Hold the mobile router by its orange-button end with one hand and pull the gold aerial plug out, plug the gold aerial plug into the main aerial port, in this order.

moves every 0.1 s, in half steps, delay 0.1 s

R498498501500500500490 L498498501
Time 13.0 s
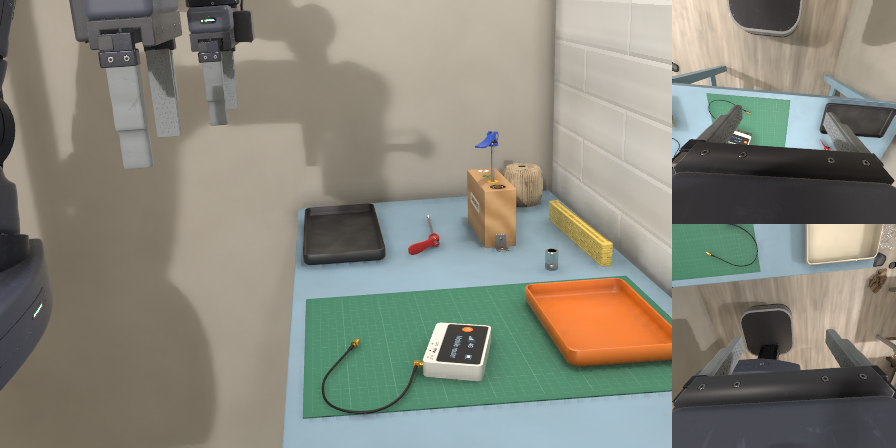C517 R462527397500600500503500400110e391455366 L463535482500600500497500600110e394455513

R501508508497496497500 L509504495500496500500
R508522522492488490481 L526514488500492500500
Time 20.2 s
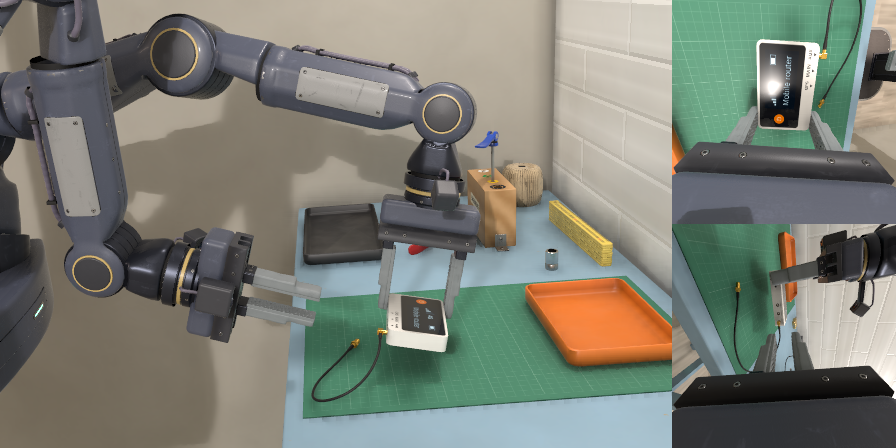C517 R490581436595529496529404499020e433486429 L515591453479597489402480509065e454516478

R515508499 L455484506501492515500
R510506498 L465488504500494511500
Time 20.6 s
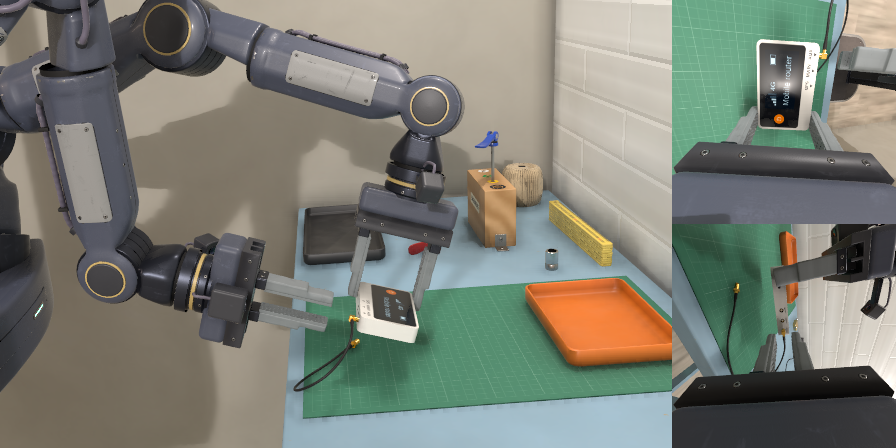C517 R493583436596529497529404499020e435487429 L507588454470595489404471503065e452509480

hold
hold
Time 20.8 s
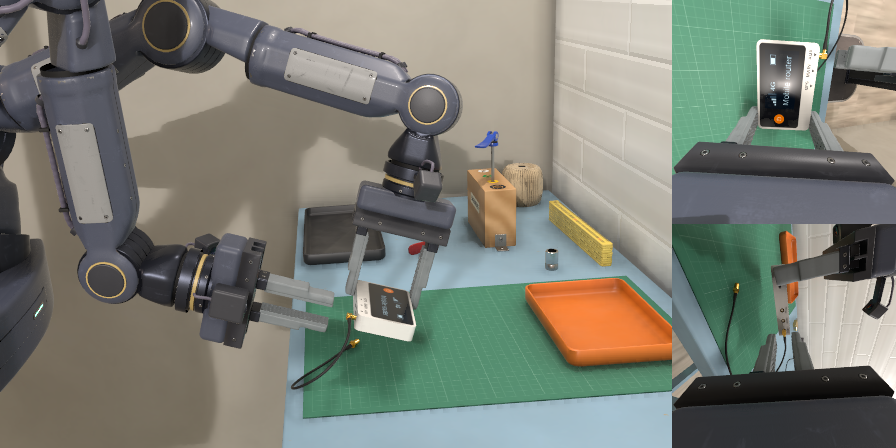C517 R493583436596529497529404499020e435487429 L507588454470595489405470503065e452508481

hold
hold
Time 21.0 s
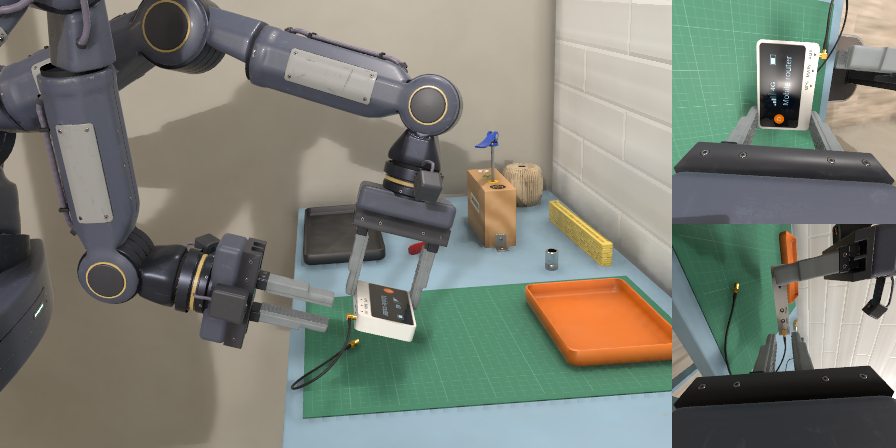C517 R493583436595530497530404499020e435487429 L507588454470595489405470503065e452508481

hold
hold
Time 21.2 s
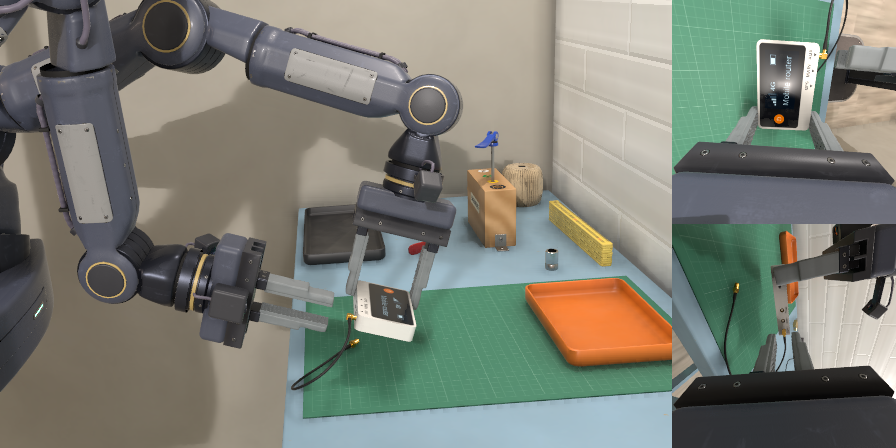C517 R493583436595530497530404499020e435487429 L507588454470595489405470503065e452508481

hold
R508502499500498500496
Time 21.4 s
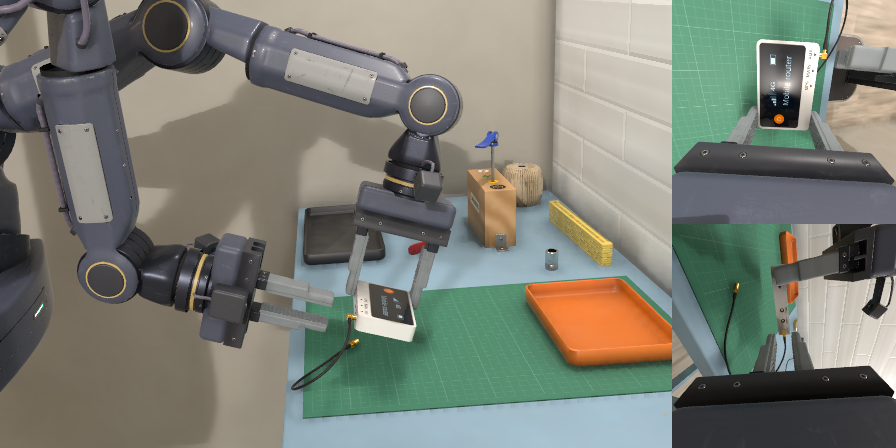C517 R493583436595530497530404499020e435487429 L507588454470595489405470503065e452508481

R519504499500496500500
R523506498500496500500
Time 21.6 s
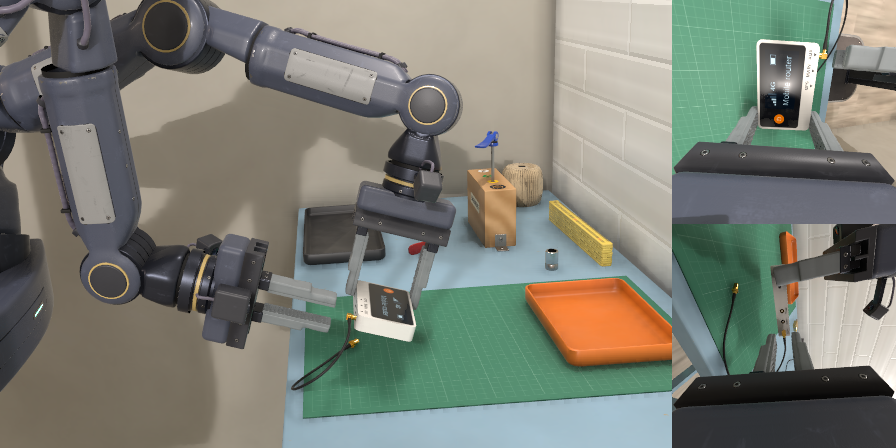C517 R494583436595530498530404500020e435488428 L507588454470595489405471503065e452508481

R519504499
R515504499
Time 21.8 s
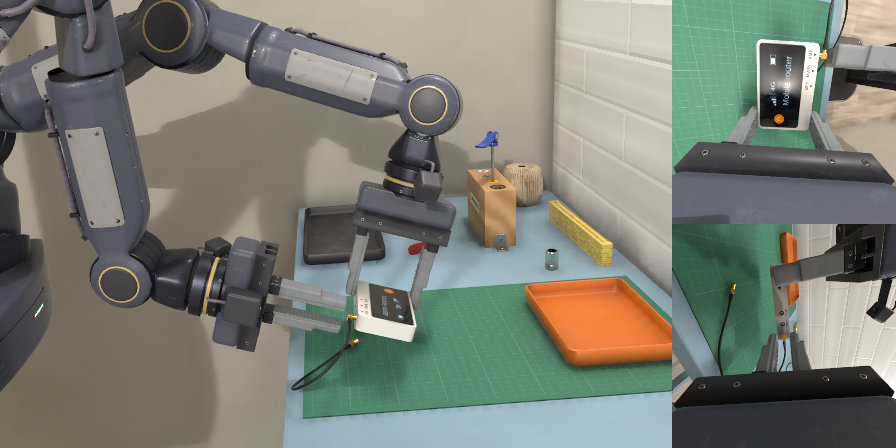C517 R497584436596530499530404500016e437488428 L507588454470595489405471503065e452508481

R511502500
hold
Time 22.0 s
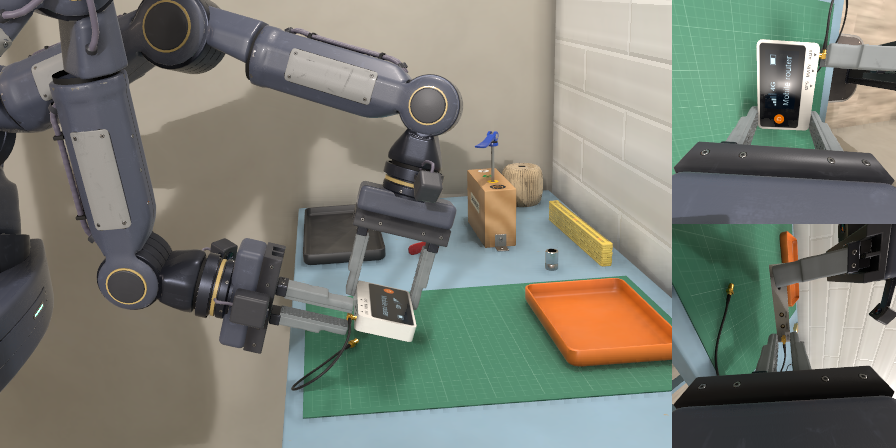C517 R498584436595530499530405500016e437489427 L507588454470595489405471503065e452508481

R500500500
hold
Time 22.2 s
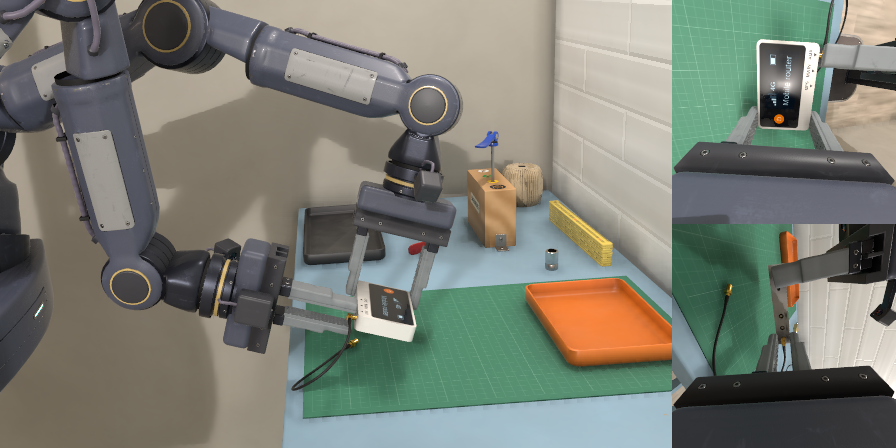C517 R499584436596530499530404500016e438489427 L507588454470595489405470503065e452508481

R497498499502498499484
hold
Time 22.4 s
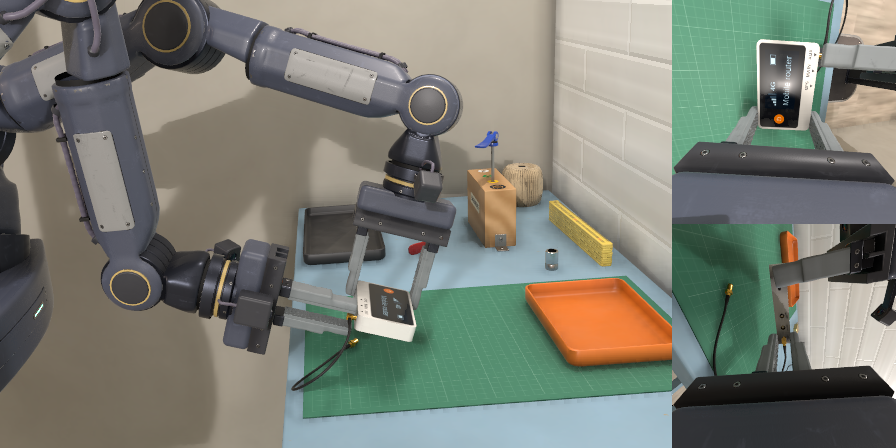C517 R499585436596530499530404500016e438489427 L507588454470595489405471503065e452508481

R499498498500500500500
hold
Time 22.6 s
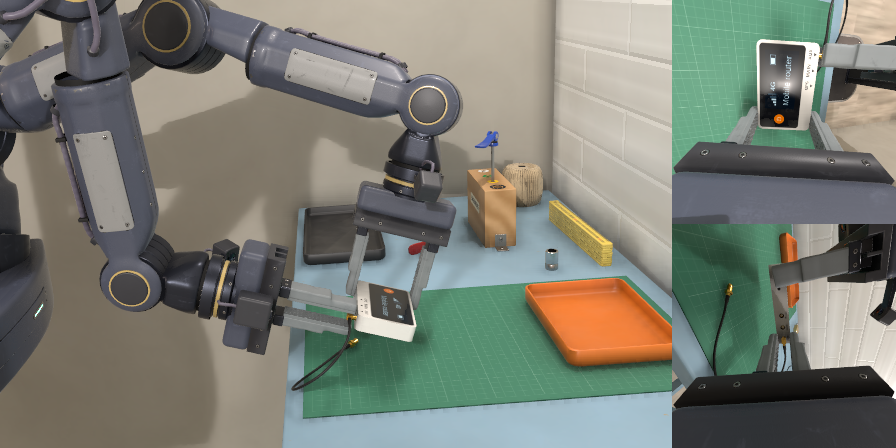C517 R499584436596530500530404500007e438489427 L507588454470595489405471503065e452508481

hold
hold
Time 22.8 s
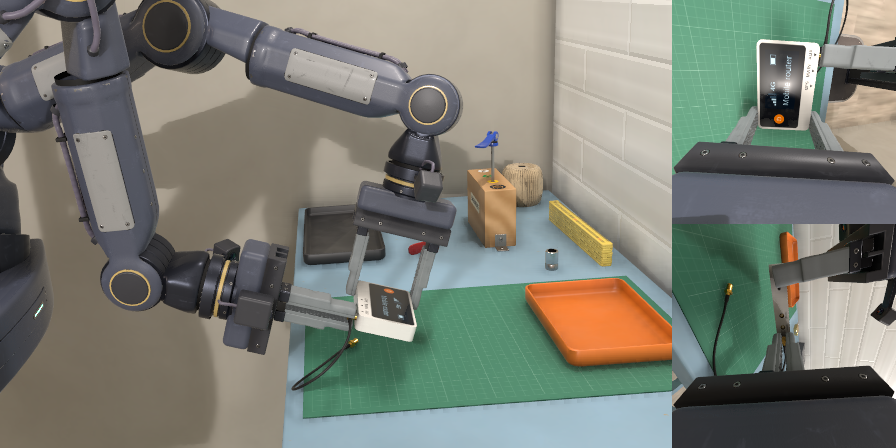C517 R499584436595530500530405500005e438489427 L507588454470595489404471503065e452508481

hold
hold
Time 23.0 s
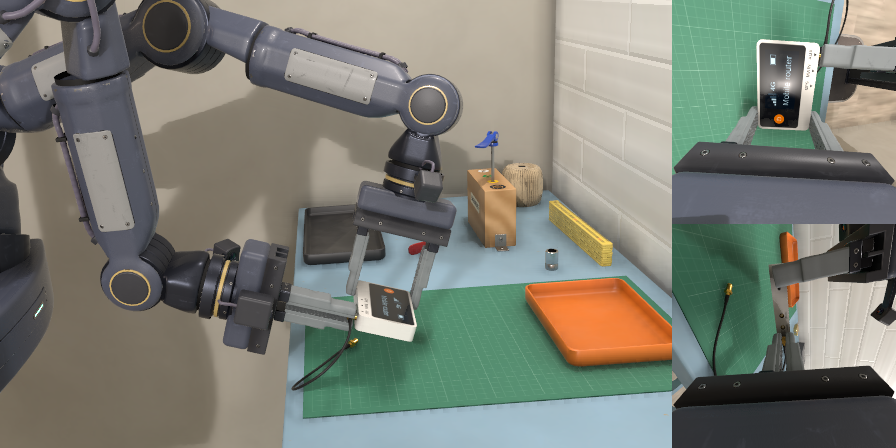C517 R499584436595530500530405500005e438489427 L507588454470595489404471503065e452508481

R494498500
R489496500
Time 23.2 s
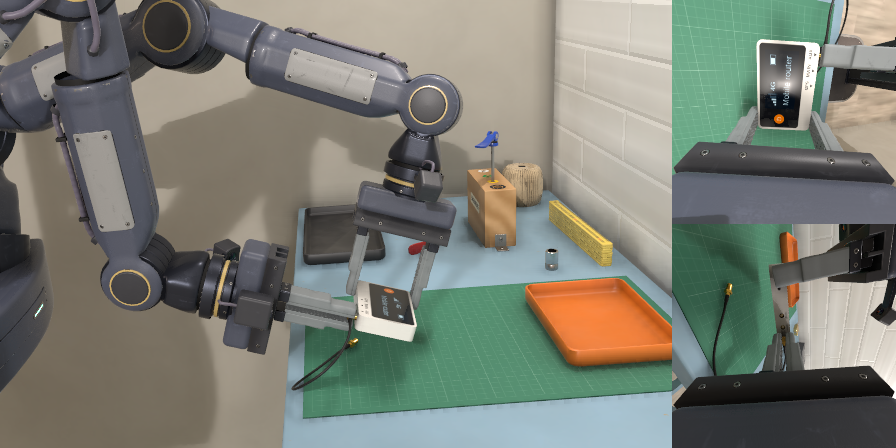C517 R499584436595530500530405500005e438489427 L507588454470595489404471503065e452508481

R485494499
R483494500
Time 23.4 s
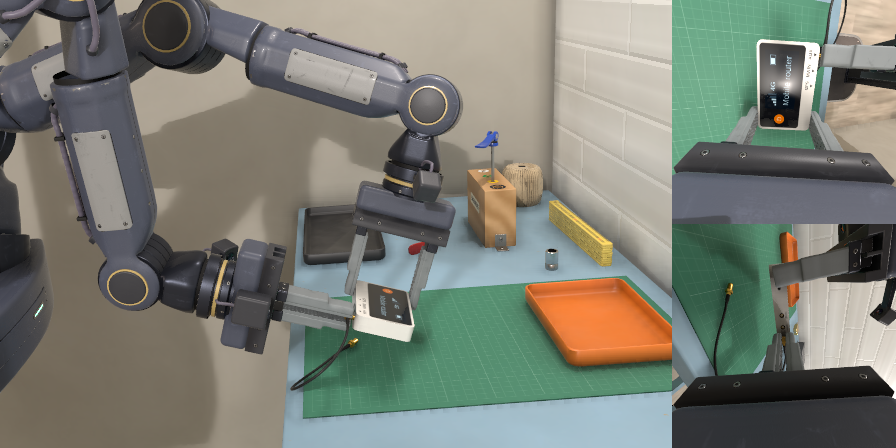C517 R498584436596530500530404500005e438489427 L507588454470595489405470505065e452508481

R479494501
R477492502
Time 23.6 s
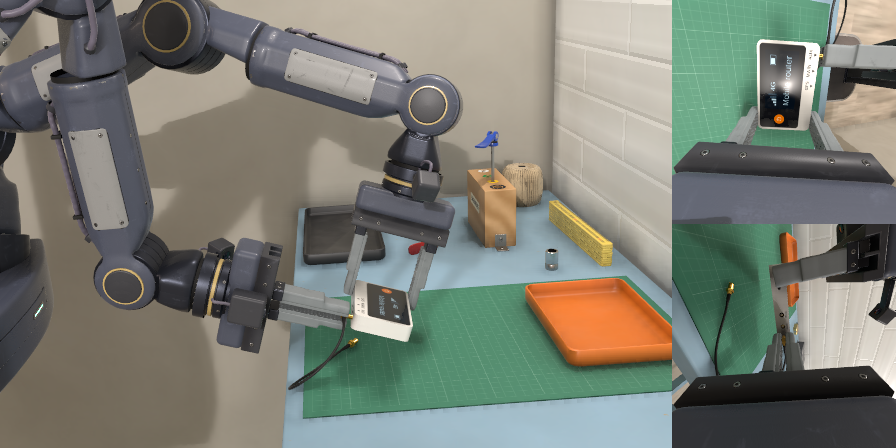C517 R497584436596530500530404500005e437489427 L507588454470595489405470504065e452508481

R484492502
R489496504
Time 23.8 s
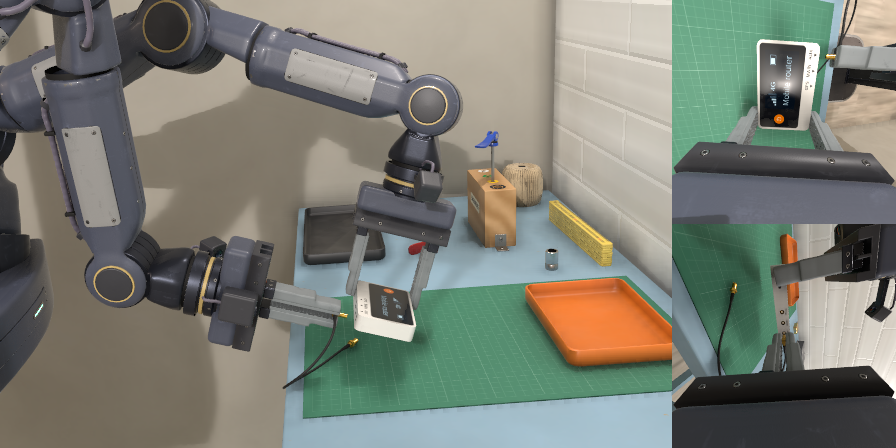C517 R494583436595530500530405500005e437488427 L507588454470595489405470503065e452508481

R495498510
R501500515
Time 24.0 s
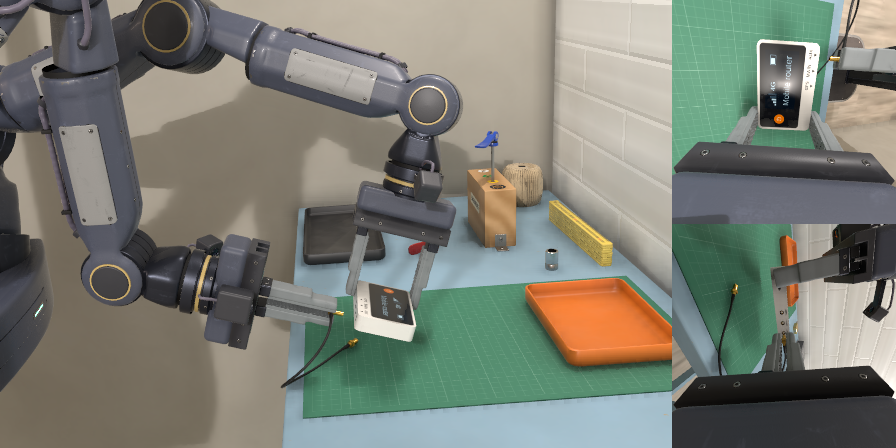C517 R494583436596530500530404500006e436488427 L507588454470595489405471503065e452508481

R506502515
R509502512
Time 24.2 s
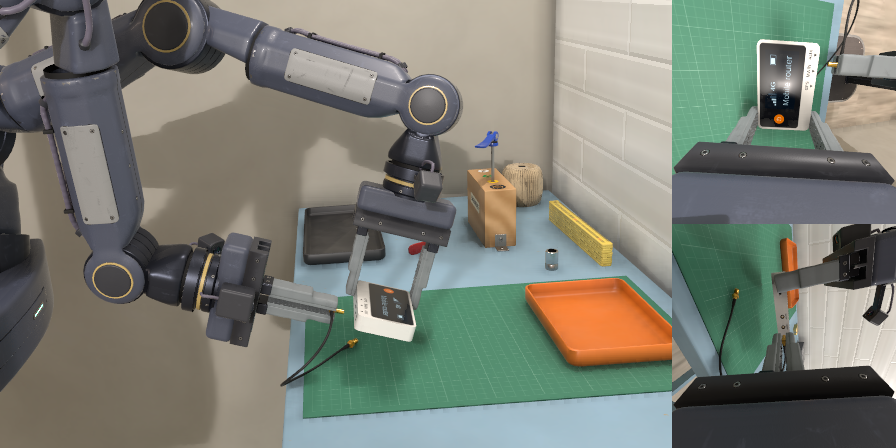C517 R494583438595530500530405500005e436488428 L507588454470595489405471503065e452508481

R509502507
R508502504
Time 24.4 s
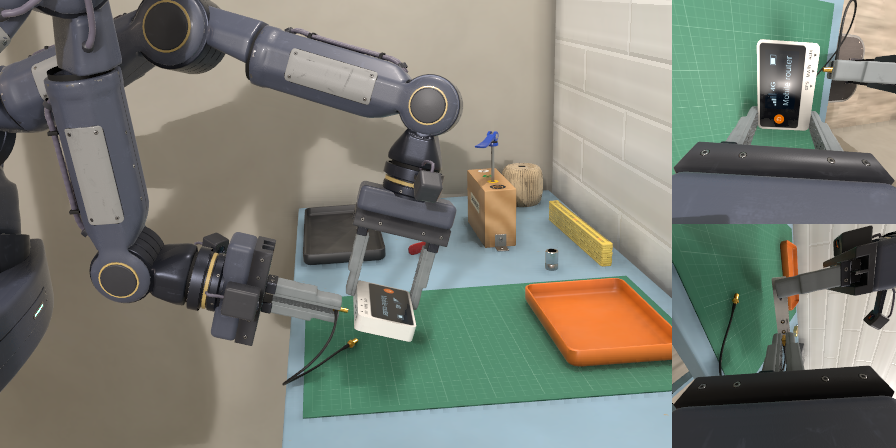C517 R495583439596530500530404500005e436488429 L507588454470595489405471503065e452508481

hold
hold
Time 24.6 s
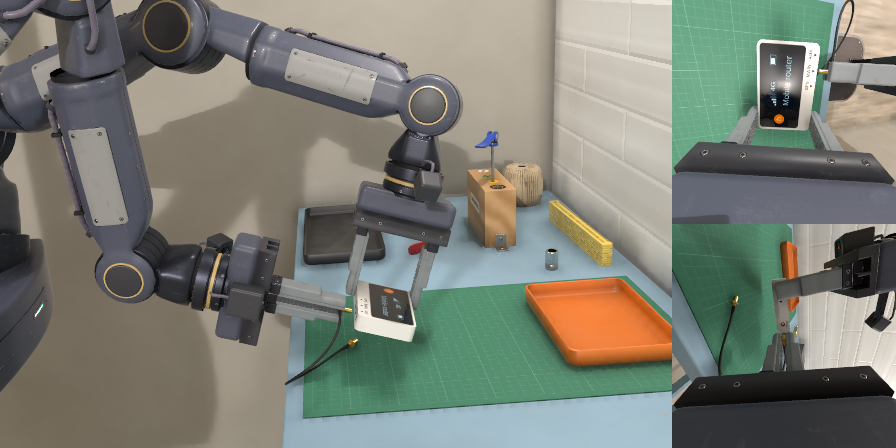C517 R496584440596530500530404500005e436489429 L507588454470595489405470503065e452508481

hold
R500498500
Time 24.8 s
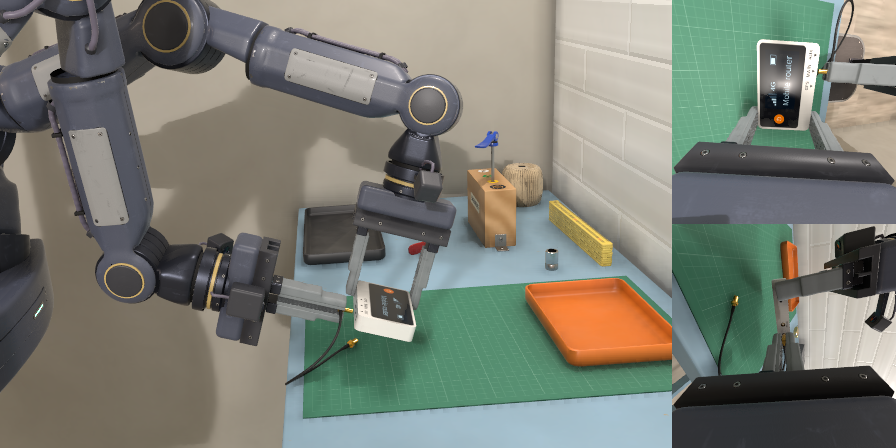C517 R496584440596530500530404500005e436489429 L507588454470595489405470503065e452508481

R502498499
R506500500
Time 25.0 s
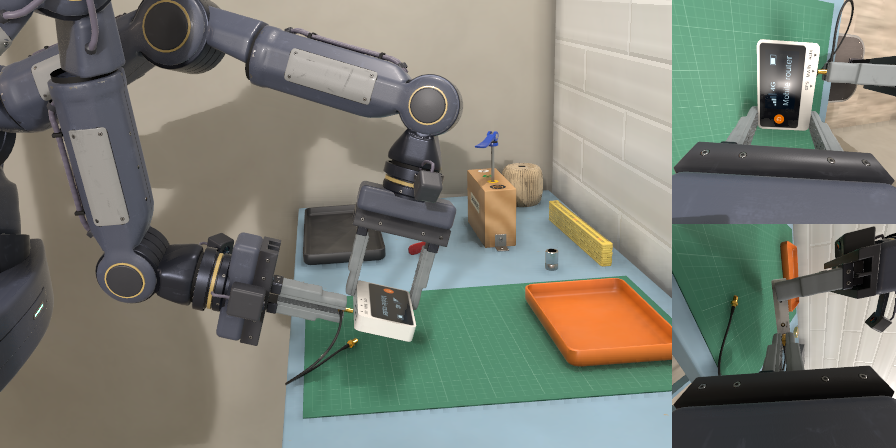C517 R497584440596530500530404500005e436489429 L507588454470595489405470503065e452508481

R508502499
R513502500
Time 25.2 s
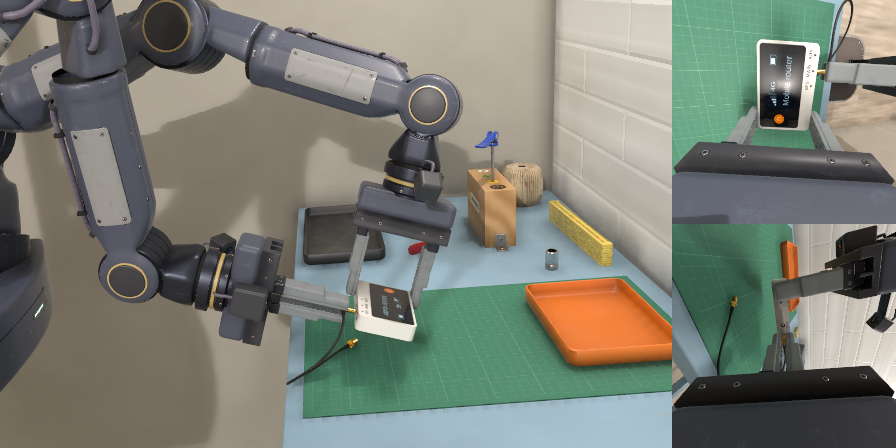C517 R497584440595530500530405500005e436489428 L507588454471595489404471503065e452508481

R516504498
R519504499
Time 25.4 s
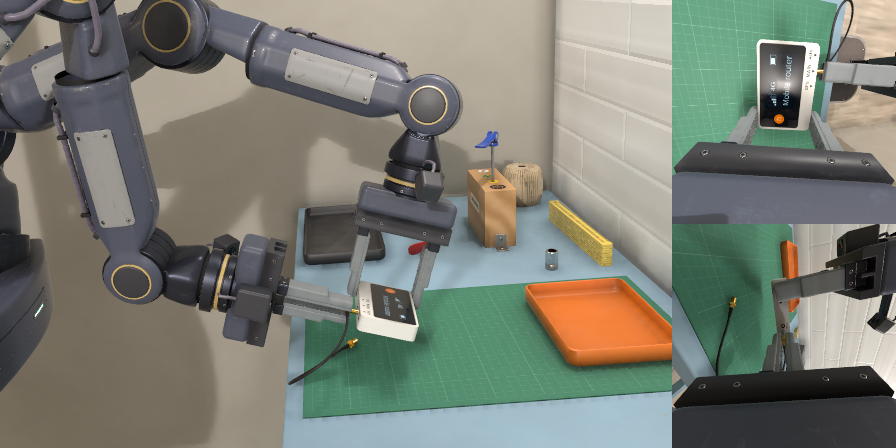C517 R498584440595530500530405500005e437489428 L508588454471595489404471502065e452508481

R519504499
R516504498
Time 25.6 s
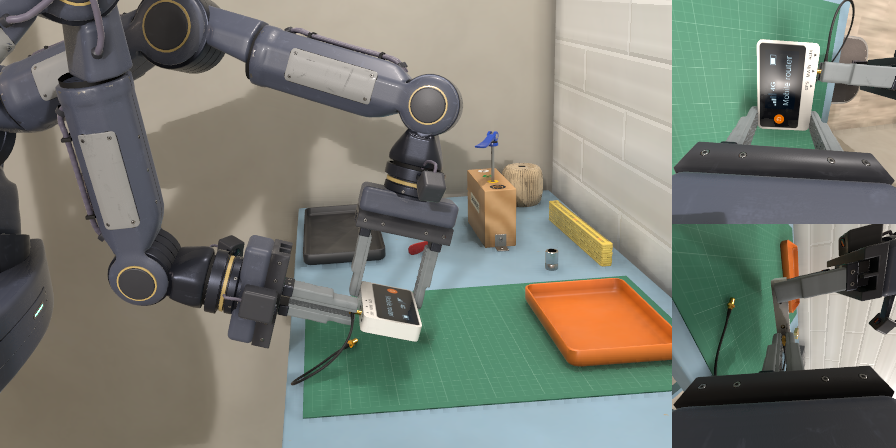C517 R500585440595530500530405500005e438490428 L508588455472595489404472501065e452508481

hold
R501498497e498502505
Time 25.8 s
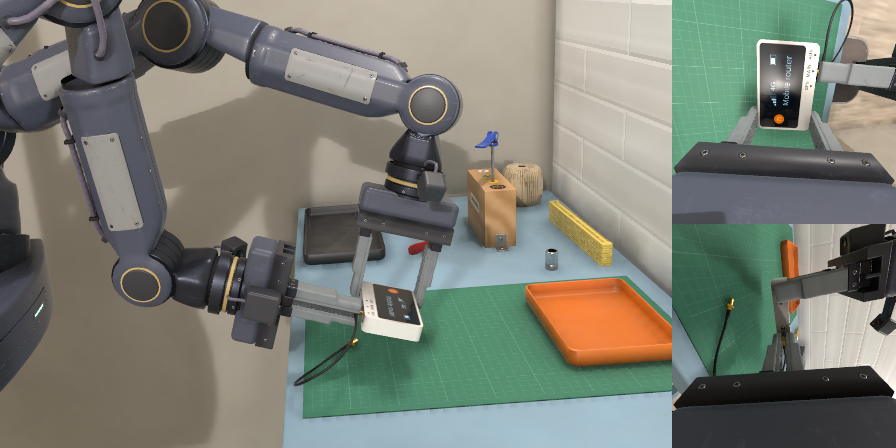C517 R500585440596530500530404500005e438490428 L508588455473596489404473500065e452508481

R493494498
R489494498
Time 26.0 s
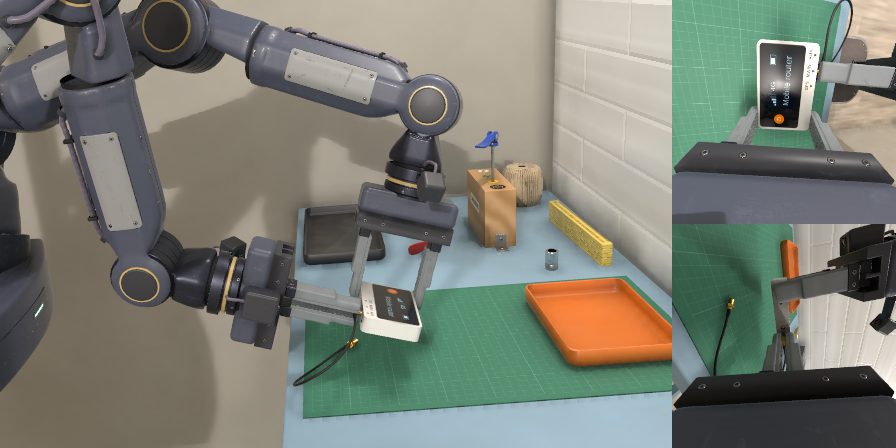C517 R500585440595530500530405500005e437490428 L508588454472595489404472501065e452508480

R487494500
R491496499
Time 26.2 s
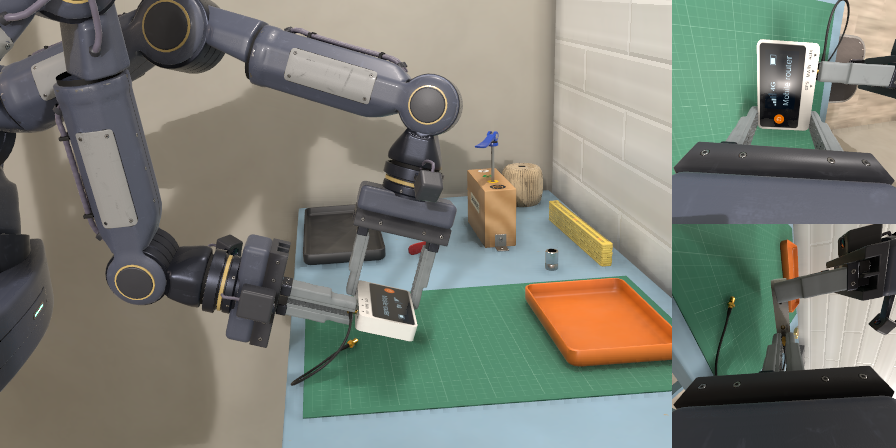C517 R499584440595530500530405500005e437490429 L507588454470595489404471503065e452508481

hold
R496498500
hold
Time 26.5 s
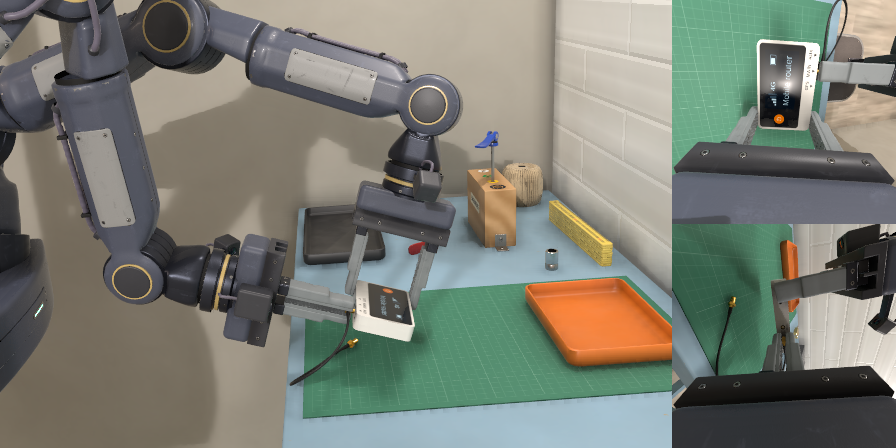C517 R498584440595530500530405500005e436489429 L507588454470595489405470504065e452508481

R496498500500500500517
hold
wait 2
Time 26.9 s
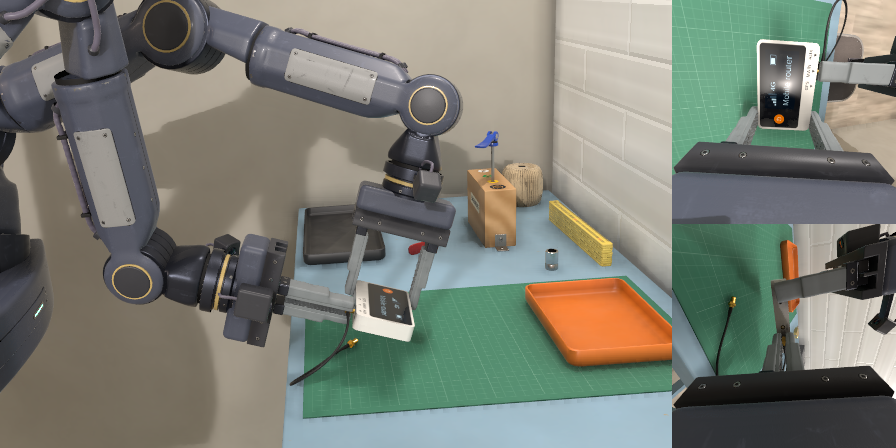C517 R498584440595530500530405500010e436489429 L507588454470595489405470504065e452508481

hold
hold
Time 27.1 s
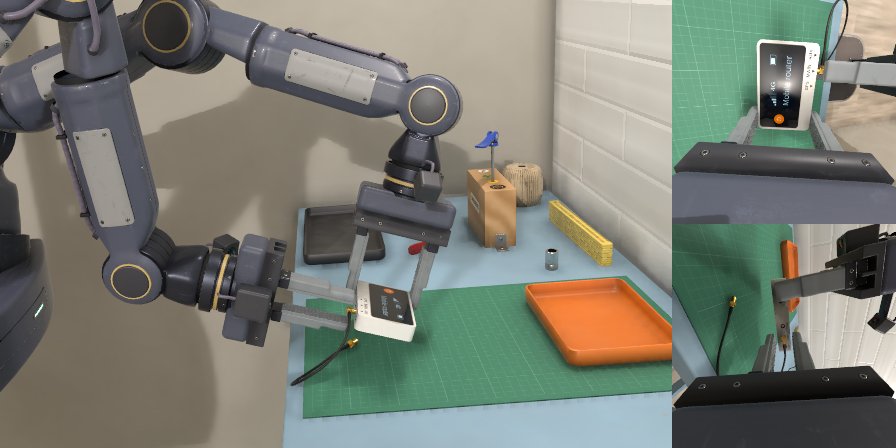C517 R498584440595530500530405500022e436489429 L507588454470595489405470503065e452508481

R496498500
R487494499
R474488499 L499498498
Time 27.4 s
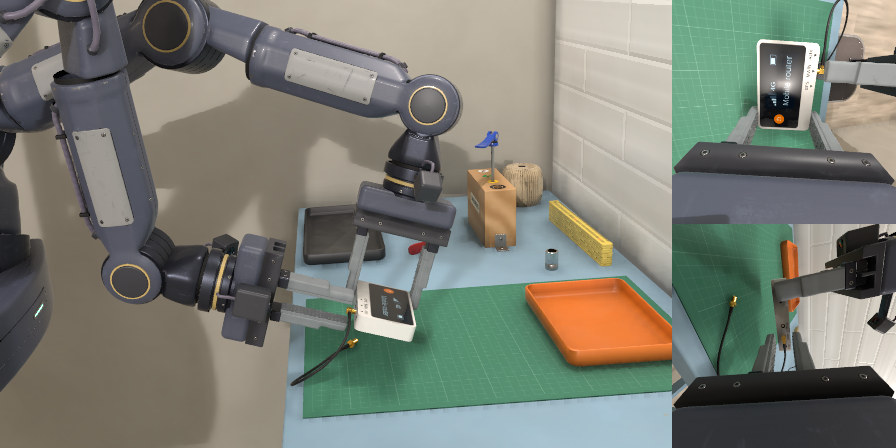C517 R498584440595530500530405500022e436489429 L507588454470595489405470503065e452508481

R460478496 L514502497500502496500
R452468490500500500523 L530510493498506490500
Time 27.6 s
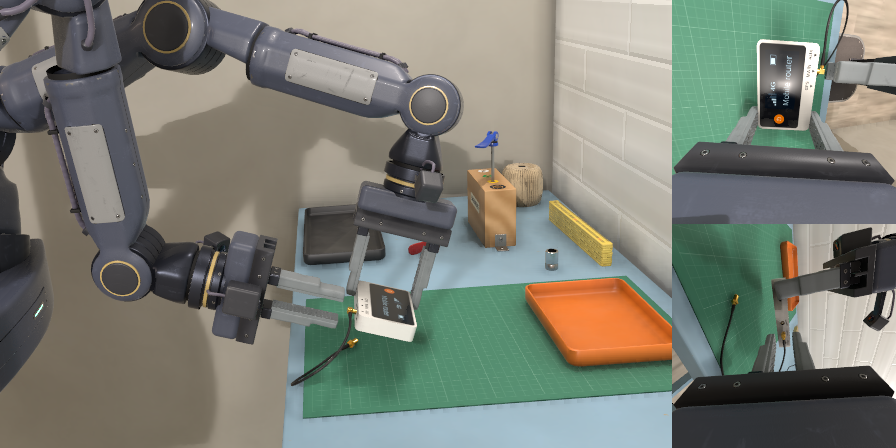C517 R494583439595530500530405500022e435488429 L507588454471595489404471503065e452508480

R451458484 L543518490497512482500
R456452480499500498540 L552522489497514475500
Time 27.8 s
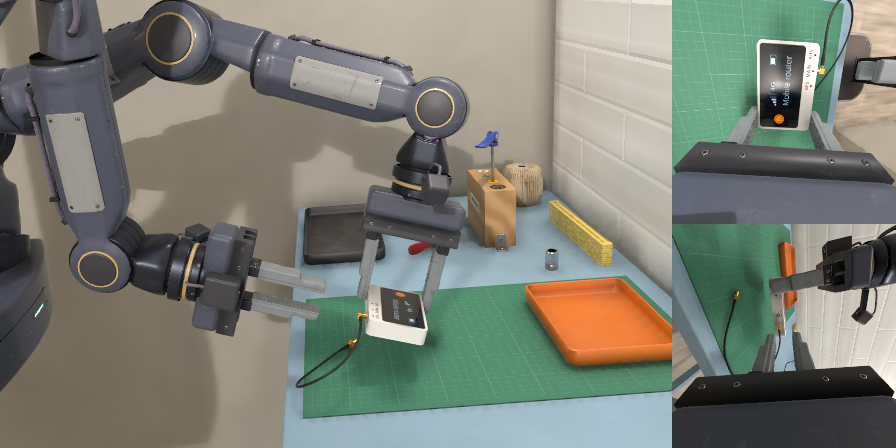C517 R489579438595530500530405500023e433485428 L512590453474596489403475506065e453511479

R464452477499500498540 L552522491497514475500
R473454478500500500540 L544522492495514476500
